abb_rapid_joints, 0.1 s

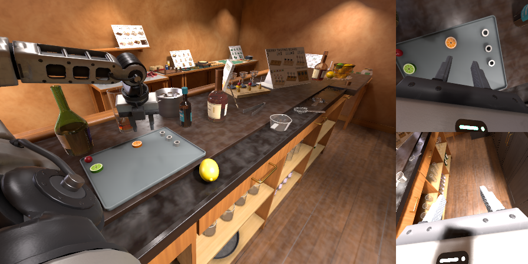R joints 113 64 -91 119 63 -64 -125, 530 -232 247, 84 12 -53, 14 -99 0, 76. L joints 35 117 -42 111 -91 71 69, 311 570 107, 17 32 -93, 88 -47 0, 43. Torso joints 484. Base. Head 48 30. Camera 101 67 382, 58 64 -50, 74 -67 0
T_ROB_R: MoveAbsJ [112.5,64.2,-91.1,119.5,62.7,-64.1,-124.6], vmax, fine, tool0;
T_ROB_R: g_MoveTo 76.4;
T_ROB_L: MoveAbsJ [35.2,117.2,-41.7,110.9,-90.7,70.9,68.8], vmax, fine, tool0;
T_ROB_L: g_MoveTo 42.8;
Set_torso [483.6];
Set_base [0.0,0.0,0.0];
Set_head [47.9,29.9];

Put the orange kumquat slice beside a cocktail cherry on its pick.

T_ROB_L: MoveAbsJ [36.2,116.2,-49.1,103.9,-89.6,64.9,60.4], vmax, fine, tool0;
Set_head [47.8,30.0];
